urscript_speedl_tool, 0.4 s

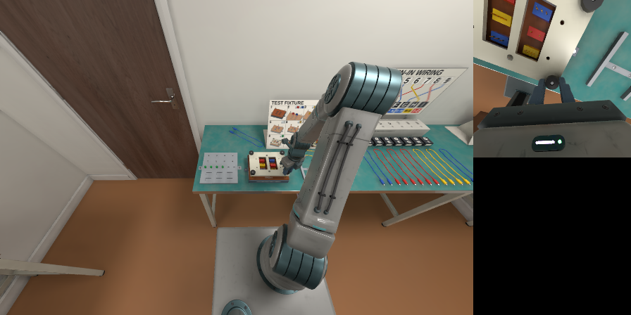R 267 685 463, 0 100 0, 88 0 47, 27. Base. Camera 1572, 0 78 63, 100 0 0

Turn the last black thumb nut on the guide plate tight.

speedl(in_tool([0.002, 0.000, 0.001, 0.00, 0.01, 1.70]), a=5)
rq_move(220)
set_base([0.000, 0.000, 0.000])
